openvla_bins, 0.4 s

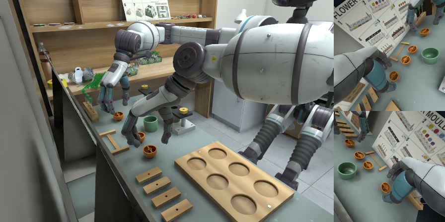R -193 -22 814, 2 90 45, -55 38 -74, 59, tips 22 18 153, 34 98 155, 9 98 154. L -47 80 601, 1 89 45, 100 -3 4, 59, tips 21 -18 153, 34 -98 155, 9 -98 154. Camera 408, -2 -89 -45

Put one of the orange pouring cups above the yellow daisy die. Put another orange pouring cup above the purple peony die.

128 128 128 128 128 128 127 128 128 128 128 128 128 128 128 128 127 129 129 128 128 128 127 128 128 128 128 128 128 128 128 128
